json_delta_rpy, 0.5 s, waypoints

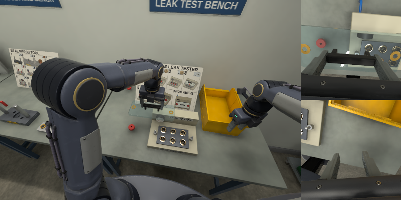R 400 -310 208, 0 0 -100, 34 -94 0, 44. L 465 76 202, 0 0 -100, -1 -100 0, 90. Base. Camera 51 13 702, 67 12 -73, 17 -99 0

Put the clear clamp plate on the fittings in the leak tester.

{"right": {"position": {"x": -0.3, "y": -0.6, "z": -0.1}}, "left": {"position": {"x": -57.2, "y": -116.2, "z": -29.5}, "grip": 0.73}}
